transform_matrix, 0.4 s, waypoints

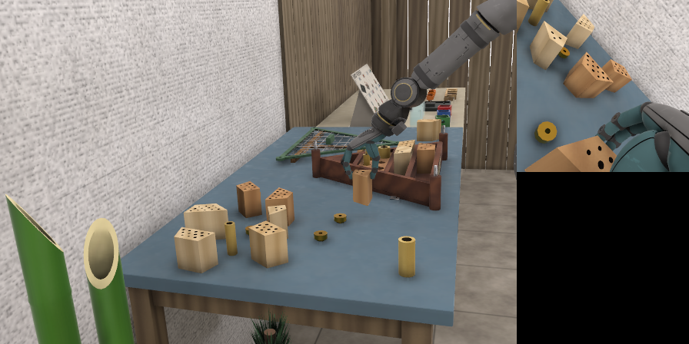R 516 148 105, 0 0 -100, 100 -3 0, 34, tips 13 16 104, 20 62 105, 6 62 105. Base. Camera 291 1367 491, 35 -89 -28, -93 -35 -8
matrix: 0.032 0.999 -0.004 0.516 0.999 -0.032 0.000 0.148 0.000 -0.004 -1.000 0.105; gripper: 0.034; thumb: 0.013 0.016 0.104; index: 0.020 0.062 0.105; middle: 0.006 0.062 0.105
base: 0.000 0.000 0.000

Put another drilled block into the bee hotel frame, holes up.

matrix: 0.016 1.000 0.004 0.567 1.000 -0.016 0.003 -0.011 0.003 0.004 -1.000 0.131; gripper: 0.019; thumb: 0.015 0.037 0.099; index: 0.019 0.051 0.103; middle: 0.005 0.052 0.102
